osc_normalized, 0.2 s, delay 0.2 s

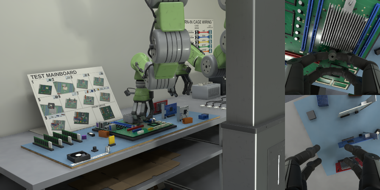R 492 -335 980, 0 0 -100, 26 97 0, 56, tips 19 -36 146, 18 36 147, -18 36 147, -18 -36 147. L 445 -32 903, 0 0 -100, 30 -95 0, 11, tips 18 13 130, 18 -14 130, -18 -5 129, -18 5 129. Base. Camera -613 968 1258, 72 -68 -16, -69 -72 -4

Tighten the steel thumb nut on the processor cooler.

[0.000, 0.000, 0.000, 0.000, 0.000, 0.000, 0.11, 0.000, 0.000, 0.000, 0.000, 0.000, 0.000, 0.000, 0.000, 0.000, 0.000, 0.000, 0.000, 0.000, 0.011, -0.001, -0.005, 0.001, -0.132, 1.00, 0.000, 0.000, 0.000, 0.000, 0.000, 0.000, 0.000, 0.000, 0.000, 0.000, 0.000, 0.000, 0.000, 0.000, 0.000]
